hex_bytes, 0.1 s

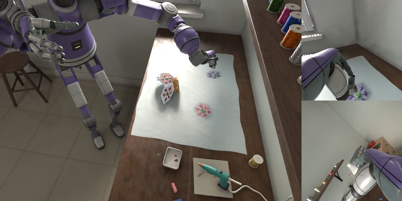R -215 281 437, 99 10 -7, -7 -2 -100, 96, tips 15 -12 123, 21 106 124, 4 106 125, -13 107 122. L 371 760 886, 53 85 5, -25 21 -94, 0, tips 18 -36 106, 19 -54 108, 7 -44 67, -10 -41 60. Camera 1590, -1 78 63, 100 1 0

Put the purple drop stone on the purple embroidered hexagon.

800800800800800800000800800800800800800800800800800800800800800800800800800FF2800800800800800800800800800800800800
